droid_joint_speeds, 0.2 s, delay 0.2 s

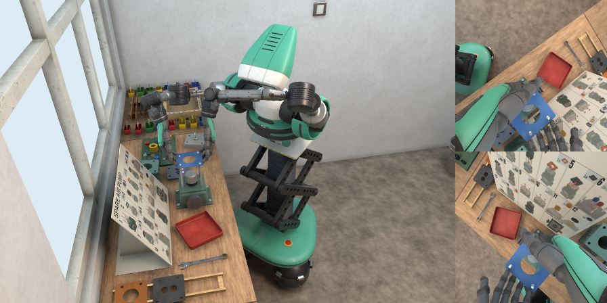R joints 112 29 -73 65 109 -98 81, 576 -56 250, -49 67 -55, 61 -18 -77, 11, tips 69 87 86, 30 110 120, 5 117 127, -18 110 121, -42 93 105. L joints 148 15 -110 95 -74 77 34, 552 -31 251, 77 -35 -53, 29 -55 79, 11, tips 69 -88 87, 29 -110 120, 6 -117 126, -19 -110 121, -42 -93 105. Torso joints 167. Base. Camera 1359 899 1057, -61 -56 -56, -66 75 -4

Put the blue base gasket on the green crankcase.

[-0.05, 0.00, -0.01, 0.02, -0.02, 0.04, -0.01, 0.92, 0.000, 0.000, 0.000, 0.000, 0.000, 0.000, 0.000, 0.000, 0.000, 0.000, 0.000, 0.000, 0.000, 0.000, 0.000, -0.03, 0.01, -0.02, 0.04, -0.04, -0.04, 0.04, 0.92, 0.000, 0.000, 0.000, 0.000, 0.000, 0.000, 0.000, 0.000, 0.000, 0.000, 0.000, 0.000, 0.000, 0.000, 0.000, 0.000, 0.000, 0.000, 0.00]
